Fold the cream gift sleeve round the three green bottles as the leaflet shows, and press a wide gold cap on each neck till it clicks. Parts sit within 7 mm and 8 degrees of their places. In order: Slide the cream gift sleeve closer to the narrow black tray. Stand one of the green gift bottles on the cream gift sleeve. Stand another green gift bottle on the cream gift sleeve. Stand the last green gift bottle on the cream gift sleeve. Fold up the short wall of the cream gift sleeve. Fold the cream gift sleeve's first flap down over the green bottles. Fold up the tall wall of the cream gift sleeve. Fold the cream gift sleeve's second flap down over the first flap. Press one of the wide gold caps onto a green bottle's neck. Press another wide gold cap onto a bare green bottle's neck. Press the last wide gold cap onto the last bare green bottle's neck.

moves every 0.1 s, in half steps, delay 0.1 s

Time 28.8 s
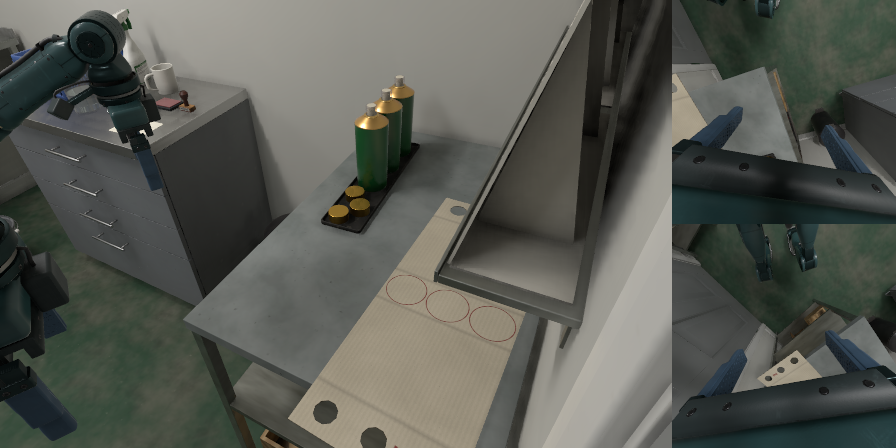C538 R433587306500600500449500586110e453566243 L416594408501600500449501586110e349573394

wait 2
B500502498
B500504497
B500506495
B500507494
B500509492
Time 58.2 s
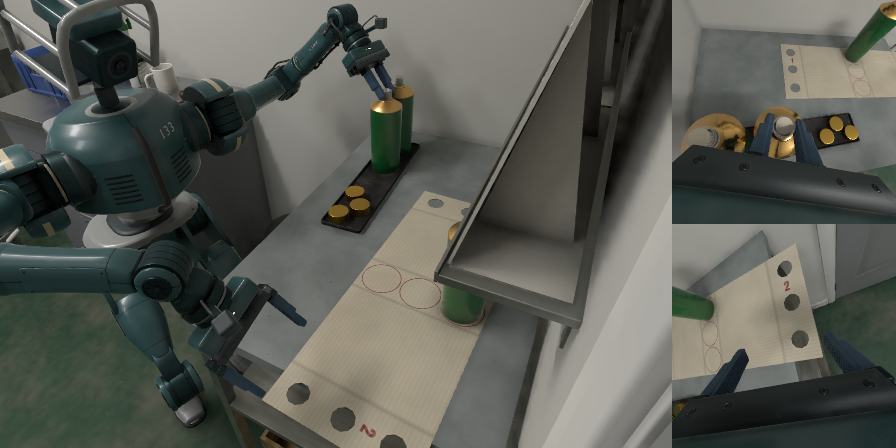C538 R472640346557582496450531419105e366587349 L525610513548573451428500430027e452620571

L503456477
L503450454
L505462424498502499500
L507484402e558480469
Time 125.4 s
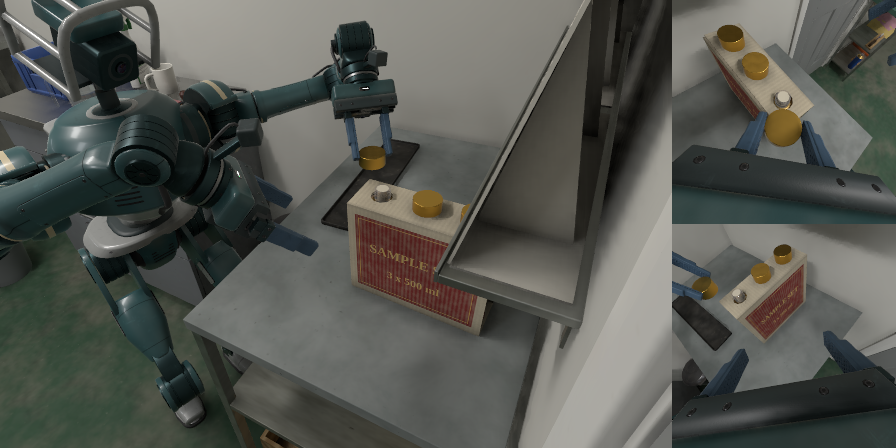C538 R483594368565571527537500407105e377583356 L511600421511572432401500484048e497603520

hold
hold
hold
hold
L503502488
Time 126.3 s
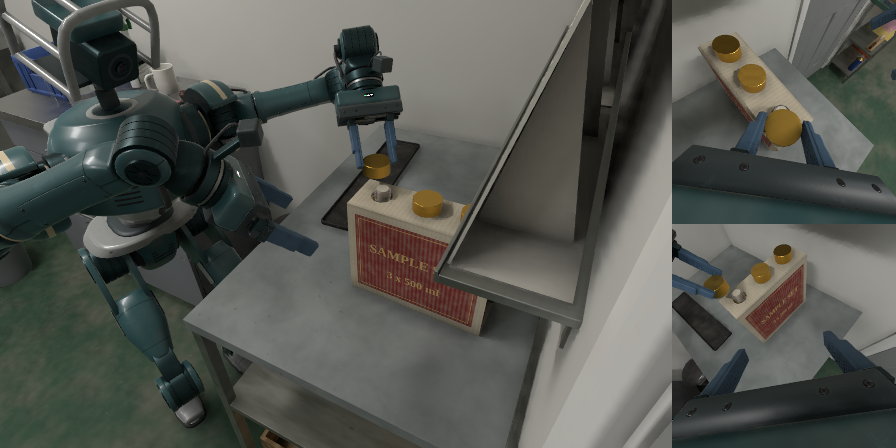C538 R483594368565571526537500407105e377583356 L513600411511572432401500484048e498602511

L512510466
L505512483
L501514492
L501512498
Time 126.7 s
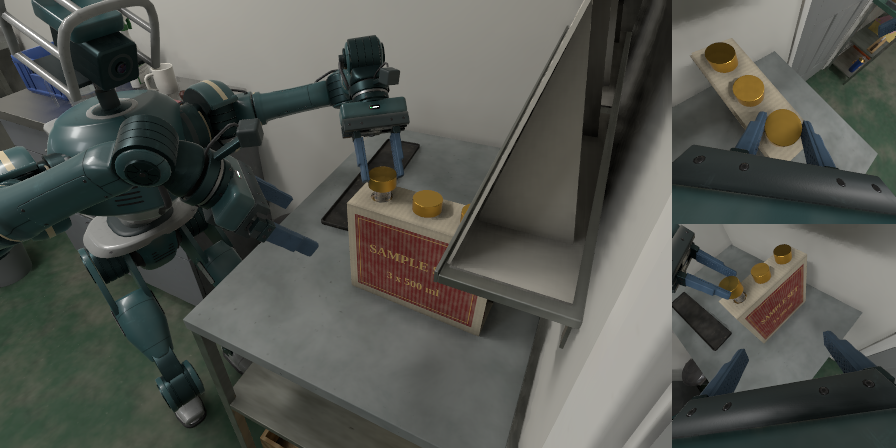C538 R483594368565571527537500407105e377583356 L514602407511572432401500484048e499602508

L500510500
L500512500
L500514500
L500516500
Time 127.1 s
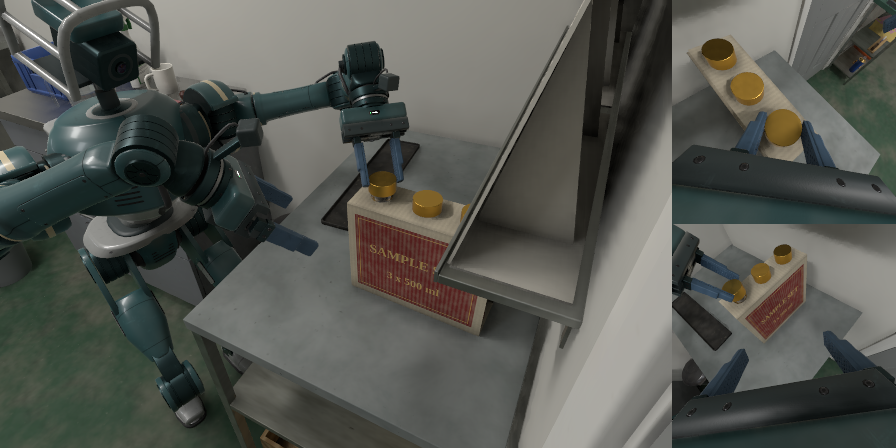C538 R483594368565571527537500407105e377583356 L514605406511572432401500484048e499603508

L500516500
L500516500
L499514502
L499516502
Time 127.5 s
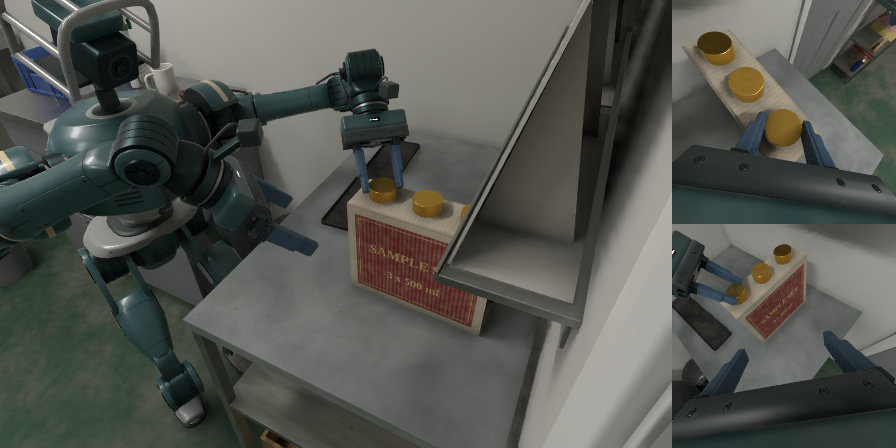C538 R483594368565571527537500407105e377583356 L514607406511572431401500484048e499605510

L500518500
L500520500
L501518498
L503512499
L503506499
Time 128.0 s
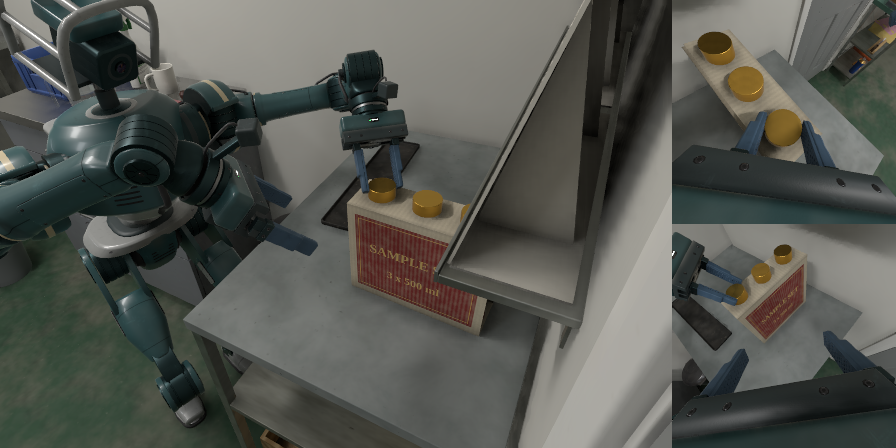C538 R483594368565571527537500407105e377583355 L514608406511571430401500484048e499605510

L500500500
L500496500
L500494500
hold
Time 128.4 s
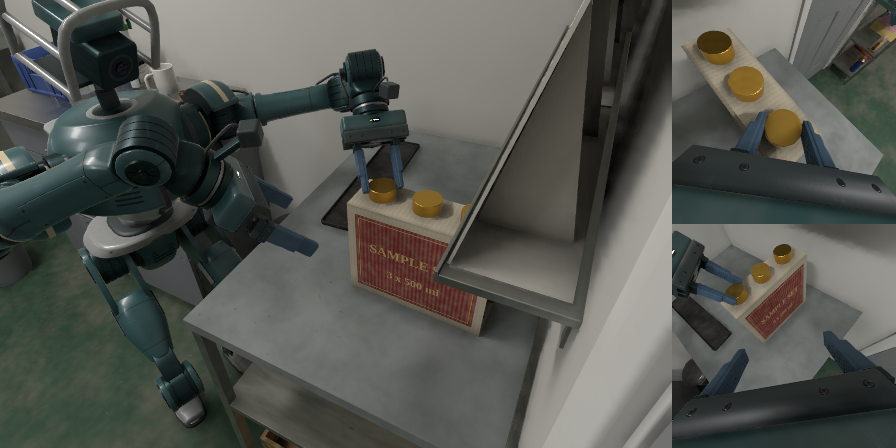C538 R483595368565571527537500407105e377583356 L514608406511572432401499484048e499605509

L499494502
hold
hold
L500500500
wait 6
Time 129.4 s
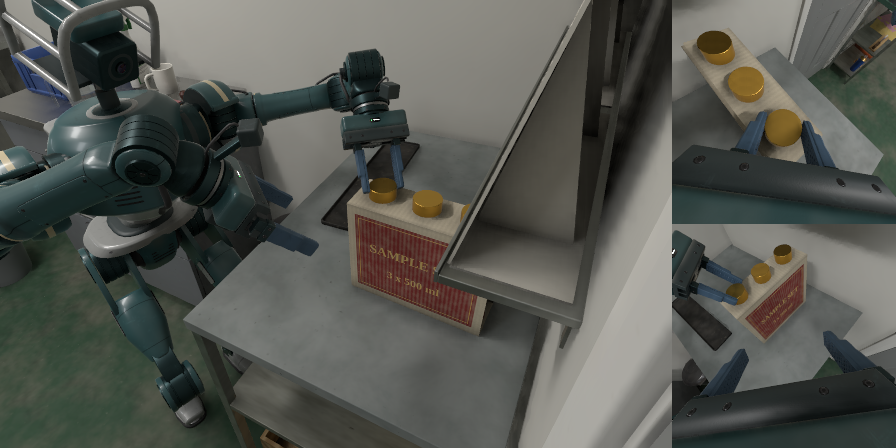C538 R483594368565571527537500407105e377583356 L515608406511572432401500484048e499605509

hold
L500500500500500500518
hold
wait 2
L499498502
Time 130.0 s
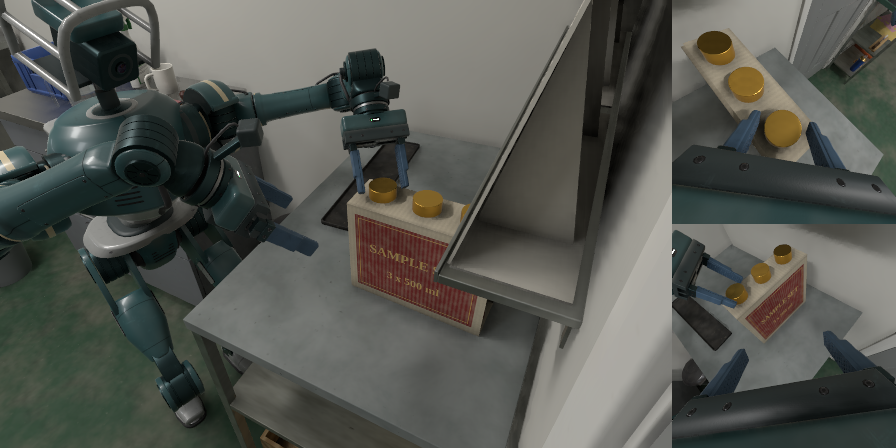C538 R483594368565571527537500407105e377583356 L515607406511572432401500484066e499605509

L498488506
L497472514
L497456529
L499444545
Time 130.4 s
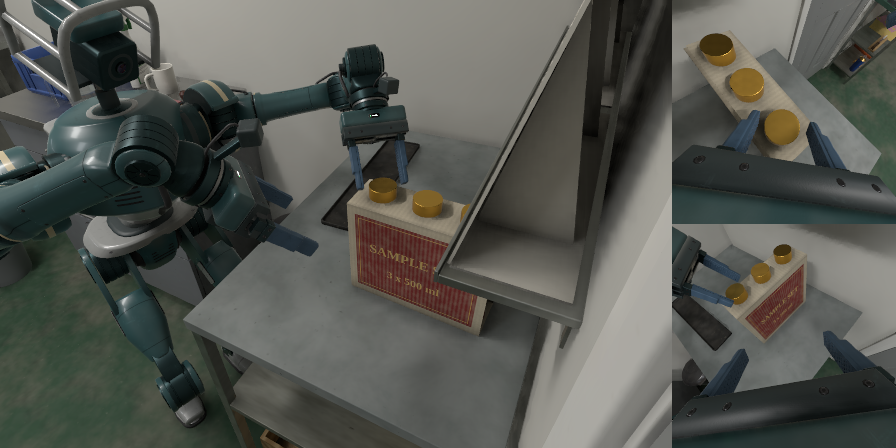C538 R483594368565571527537500407105e377583356 L514605407511572432401500484066e499604509

L505444567
L512452582
L518466589
L518478585
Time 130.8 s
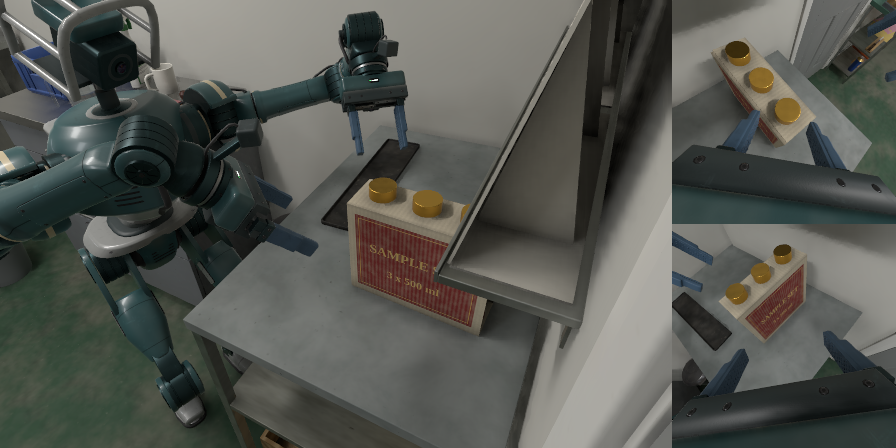C538 R483594368565571527537500407105e377583356 L515594420511572432401500484066e497601516

L517486571
L514490555
L511492537
L506496524
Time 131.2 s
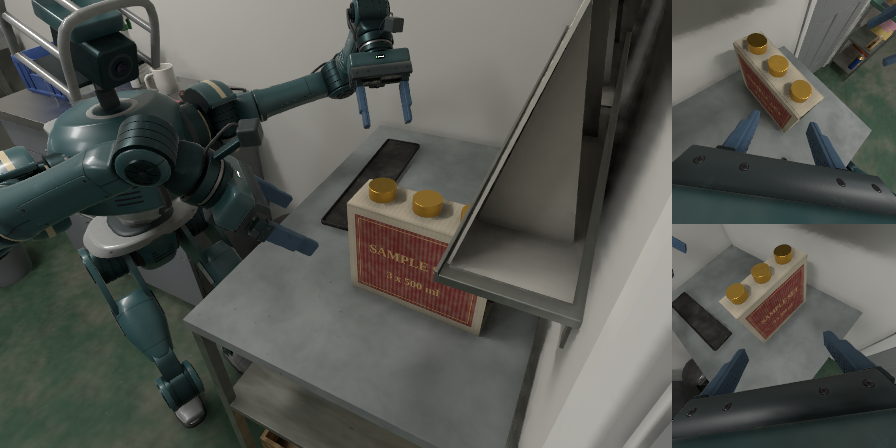C538 R483594368565571527537500407105e377583356 L519590437511572431401500484066e495602526

hold
hold
hold
hold
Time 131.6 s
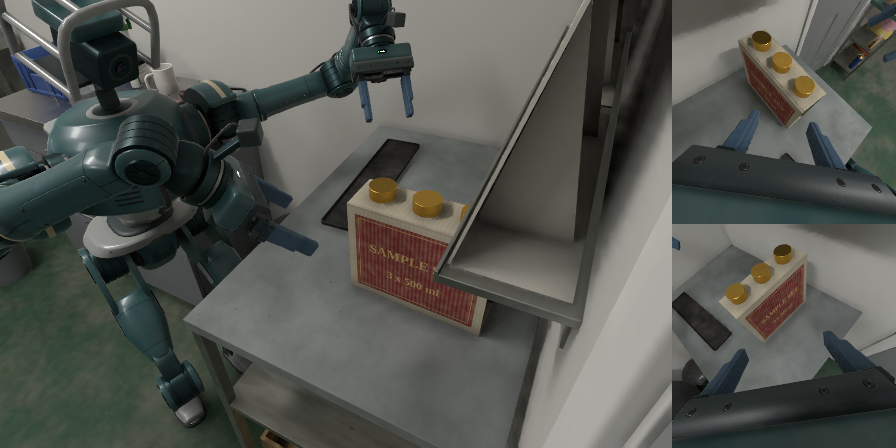C538 R483594368565571527537500407105e377583356 L520590439511572432401500484066e494602527

hold
hold
hold
hold
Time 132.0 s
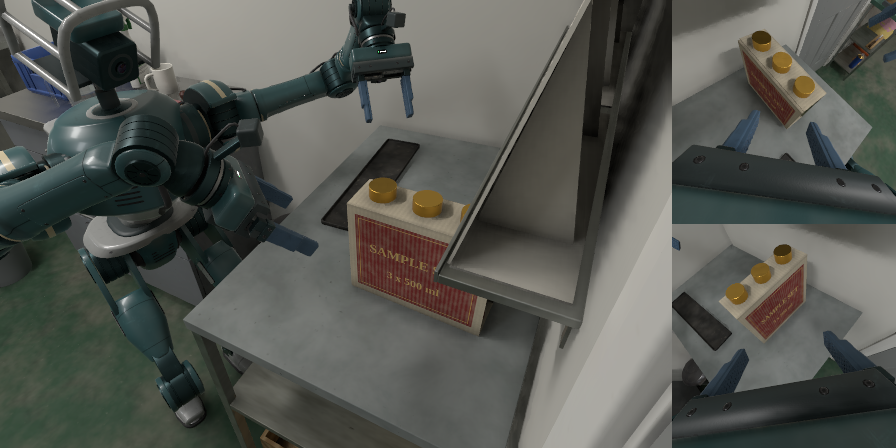C538 R483594368565571527537500407105e377583356 L520590439511572432401500484066e494602527

hold
hold
hold
hold
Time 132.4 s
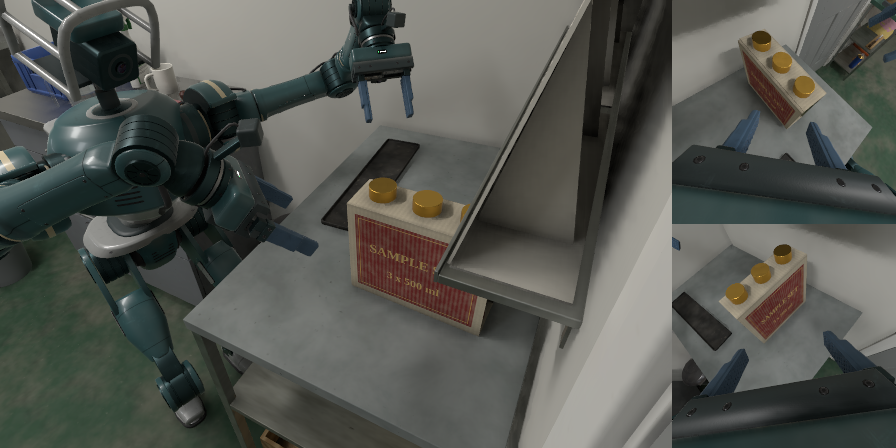C538 R483594368565571527537500407105e377583356 L520590438511572432401500484066e494602527

done
